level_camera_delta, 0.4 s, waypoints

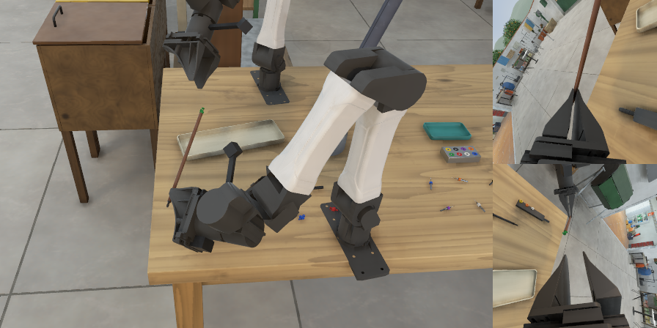R -81 477 826, -28 54 -79, -50 -79 -36, 28. L -107 600 621, -80 36 48, 53 79 31, 6. Camera 708, 3 64 76, 100 -4 0

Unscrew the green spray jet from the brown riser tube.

R509502476493500495500 L494496493503492506494
